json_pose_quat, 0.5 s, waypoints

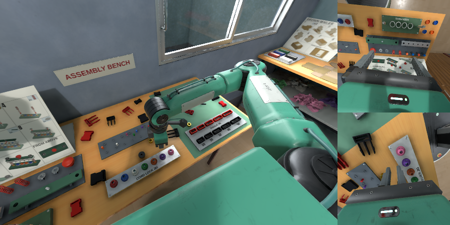R 399 -120 58, -1 0 -100, -97 23 1, 18. L 386 401 286, -1 0 -100, 0 100 0, 110. Base. Camera 126 -32 570, 61 -28 -74, -42 -91 0
{"right": {"position": [0.399, -0.120, 0.058], "rotation": [0.005, 0.621, -0.784, -0.001], "gripper": 0.018}, "left": {"position": [0.386, 0.401, 0.286], "rotation": [0.004, 0.000, -1.000, 0.001], "gripper": 0.110}, "base": [0.000, 0.000, 0.000]}

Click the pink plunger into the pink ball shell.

{"right": {"position": [0.478, -0.048, 0.058], "rotation": [0.002, 0.354, -0.935, -0.001]}, "left": {"position": [0.386, 0.402, 0.286]}}
